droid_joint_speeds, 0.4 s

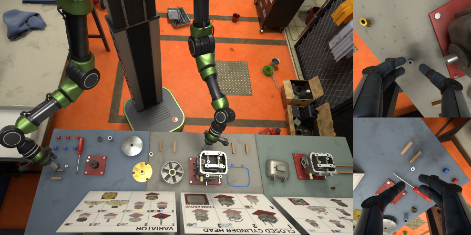R joints 67 11 82 40 -90 95, 324 -618 130, 0 0 -100, -94 -33 0, 25, tips 0 -22 145, 12 20 147, -12 20 147. L joints -9 15 62 38 -56 111, 566 84 41, 0 0 -100, 46 -89 0, 25, tips 0 22 145, 12 -21 147, -12 -21 147. Torso joints 791. Base. Camera 740 -253 1080, -34 23 -91, 48 88 4

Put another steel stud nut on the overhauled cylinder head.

[0.00, 0.00, 0.00, 0.00, 0.00, 0.00, 0.79, 0.000, 0.000, 0.000, 0.000, 0.000, 0.000, 0.000, 0.000, 0.000, 0.00, 0.01, -0.02, 0.00, 0.01, -0.01, 0.80, 0.000, 0.000, 0.000, 0.000, 0.000, 0.000, 0.000, 0.000, 0.000, 0.000, 0.000, 0.000, 0.000]
